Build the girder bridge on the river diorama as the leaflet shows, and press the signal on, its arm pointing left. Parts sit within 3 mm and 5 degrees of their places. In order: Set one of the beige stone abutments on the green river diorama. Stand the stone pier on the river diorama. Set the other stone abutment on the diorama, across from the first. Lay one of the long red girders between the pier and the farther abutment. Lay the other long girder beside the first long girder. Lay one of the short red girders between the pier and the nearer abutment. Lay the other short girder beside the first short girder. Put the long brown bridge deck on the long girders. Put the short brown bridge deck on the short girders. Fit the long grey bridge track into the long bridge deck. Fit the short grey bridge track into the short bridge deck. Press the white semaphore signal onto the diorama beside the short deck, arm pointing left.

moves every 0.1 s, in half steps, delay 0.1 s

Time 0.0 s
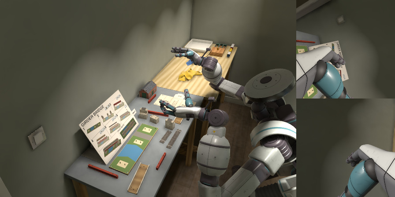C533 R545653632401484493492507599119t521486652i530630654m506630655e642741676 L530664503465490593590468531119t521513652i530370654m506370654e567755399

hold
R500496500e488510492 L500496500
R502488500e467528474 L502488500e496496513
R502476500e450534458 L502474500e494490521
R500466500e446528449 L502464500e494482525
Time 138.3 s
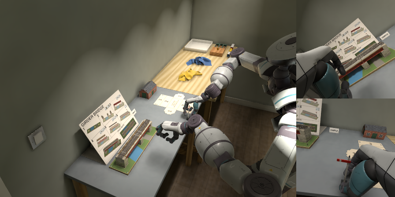C533 R570761592476591467420500560010t522536653i524580655m509554593e676684681 L518729495466594507585533460008t524462633i526422635m509445592e593675370

hold
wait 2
Rt500503500i500498500
Rt500504500i500496500
Rt500504500
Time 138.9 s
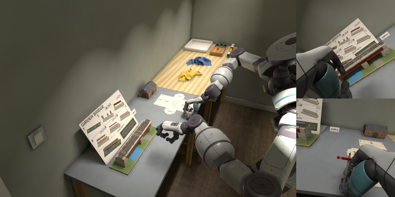C533 R571762592476591467419500559010t522537653i524579655m509554593e676684681 L518729495466594507585533460008t524462633i526422635m509445592e593676370

Rt499504500i500496500
Rt499504500i500496500
Ri501496500
Rt500504500i500496500
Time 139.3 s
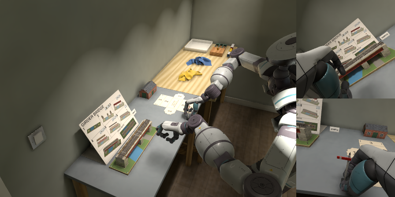C533 R571762592476591467419500559002t521542653i524574655m509554593e676684681 L518729495466594507585533460008t524462633i526422635m509445592e593676370

Rt500504500i500496500
Rt500504500i500496500
Rt500504500i500495500
Rt500502500i500495500
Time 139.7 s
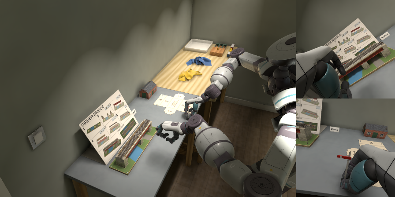C533 R571762592476591467419500559000t521546653i524570655m509554593e676684681 L518729495466594507585533460008t524462633i526422635m509445592e593676370

Ri500498499
Rt501506498i501495498m500500497
Rt502510496i502491496m500499496
R500494500t502510496
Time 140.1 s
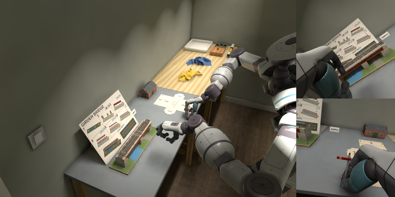C533 R571762592476591467419500559000t521547653i525568655m509554592e676684681 L518729495466594507585533460008t524462633i526422635m509445592e593676370

R500482500t501510497i501490497m500500496
R500470500i501490497m500500496
R500464500m500500496
R500470500t502510497m500500496
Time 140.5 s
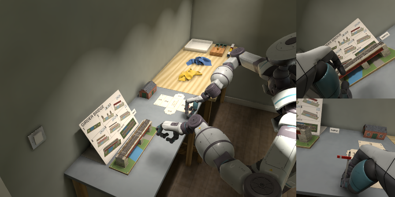C533 R571759592476591467419500559000t521548653i525567655m509554587e677683682 L518729495466594507585533460008t524462633i526422635m509445592e593676370

R500484500
R500496500m500500496
hold
Rm500501497
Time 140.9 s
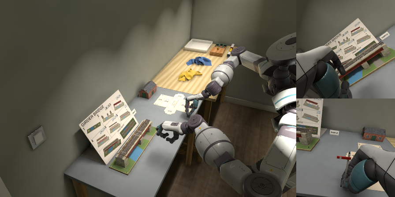C533 R571755592476591467419500559000t521548653i525567655m509554583e677682682 L518729495466594507585533460008t524462633i526422635m509445592e593676370

R498500498
R484498493
R467496486m500501499
R442492474e432506484
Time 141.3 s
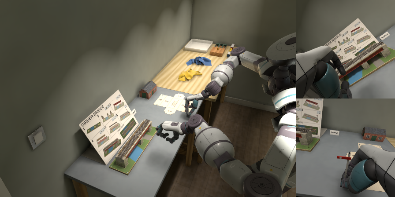C533 R570755592476591467419500559000t521548653i525567655m509555580e676682682 L518729495466594507585533460008t524462633i526422635m509445592e593676370

R420490464e411510478
R404488454500500502500e395512468
R398490452e394516462
R395490450e397512460
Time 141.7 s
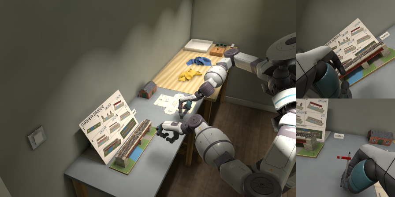C533 R555753585476591467419500559000t521548653i525567655m509556579e660684677 L518729495467594507586533460008t524462633i526422635m509445592e593676370

R398492452500498502500e400510453
R398494452e406510450
R398496452501500504500e409510447
R400498453501500504500
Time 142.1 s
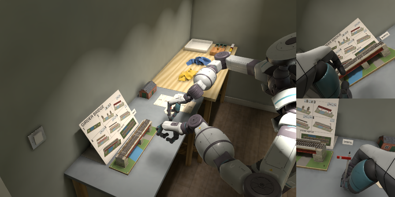C533 R534752576476591467419500558000t521548653i525567655m509556579e639686668 L518729495466594506586533460008t524462633i526422635m509445592e593676370

R409504458
R423506465
R440510472e452508462
R460516483e469506473
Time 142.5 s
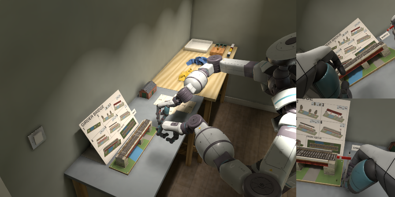C533 R515752567475591467418499558000t521548653i525567655m509556579e624689658 L518729495466594507586533460008t524462633i526422635m509445592e593676370

R476518490
R489516496
hold
R500498500500500502500
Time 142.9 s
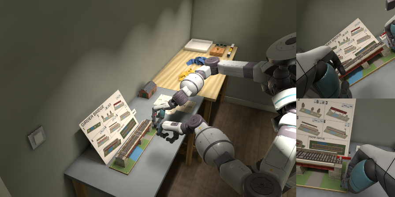C533 R509756564475591467418498558000t521548653i525567655m509556579e619690653 L518729495466594507585533460008t524462633i526422635m509445592e593676370

hold
hold
R500504500500502500500
R500508500500504502500
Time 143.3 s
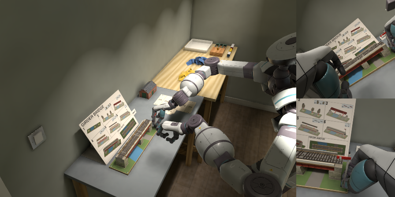C533 R509755564474591468419497558000t521548653i525567655m509556579e619690653 L518729495466594507585533460008t524462633i526422635m509445592e593676370

R500512500
R502512500
R500516500
R500518500
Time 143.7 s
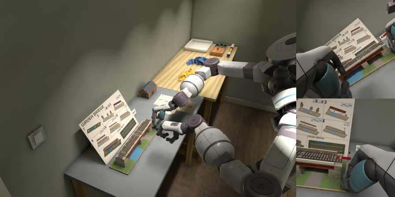C533 R509757564473591468420497559000t521548653i525567655m509556579e619692653 L518729495466594507585533460008t524462633i526422635m509445592e593676370

hold
R500504500
hold
hold
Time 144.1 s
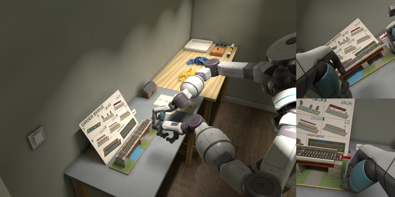C533 R509759564473591468420497559000t521548653i525567655m509556579e619693653 L518729495466594507585533460008t524462633i526422635m509445592e593676370

R500510500
R500516500
R500520500
R500526500e497504496
R498530500
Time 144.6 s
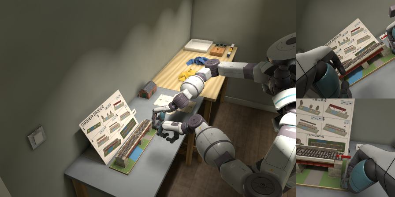C533 R509759564472591468420496559000t522549653i525568655m509556579e619694653 L519729495466594507585533460008t524462633i526422635m509445592e593675370

R498534500
R498538500
R498540500
hold
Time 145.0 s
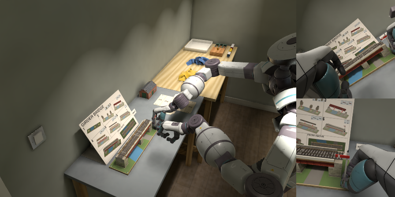C533 R509760564472590468420496559000t523549652i525568655m509556579e619694653 L519729495466594507585534460008t524462633i526422635m509445592e593676370

R496536501
R496526501
R496516501
R496506501
R498498500
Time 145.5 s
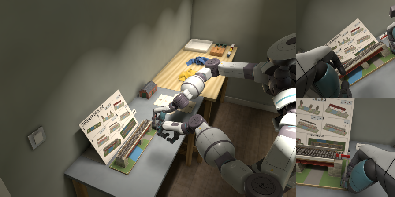C533 R509760564472591468419496559000t522549652i525568655m509556579e619694653 L519729495466594507585533460008t524462633i526422635m509445592e593676370

R498496500
R498494500
hold
hold
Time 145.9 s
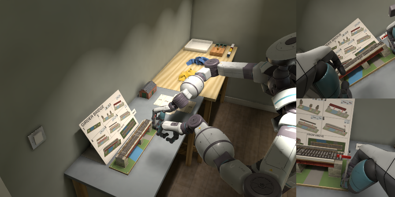C533 R509759564473591468420497559000t521548653i525568655m509556579e619693653 L518729495466594507585533460008t524462633i526422635m509445592e593676370

hold
R500498500t501505498i501495498
Rt500501500i500501500
Rt500499500
Ri500501500
R502502500t501500500i500501500
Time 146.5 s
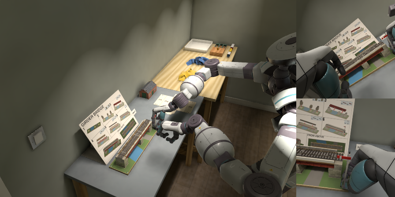C533 R509759564473591468420497559000t521546653i525569655m509556579e619693653 L518729495466594507585533460008t524462633i526422635m509445592e593675370

R502502502t501499500i500501500
R509492506t501495500i499506500m500500501e505488507
R520476511502500500500t500492500i498510500m500501504e511480516
R536448510509502503500i499508500m500499508e512470520
R550432505517502503500m500499505e507464517
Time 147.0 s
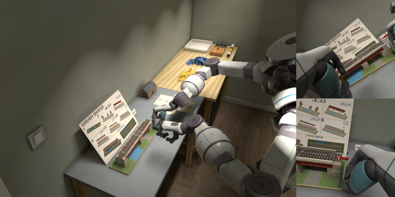C533 R511756565473591469420496559003t521542653i524574655m509556580e620691654 L518729495466594507585533460008t524462633i526422635m509445592e593675370

R557414498525504506500m500499508e495454507
R560412495534506506500m500499506e483452497
R561414491536506508500m500499505e475452488
R559420491534506506500m500500503e475454486
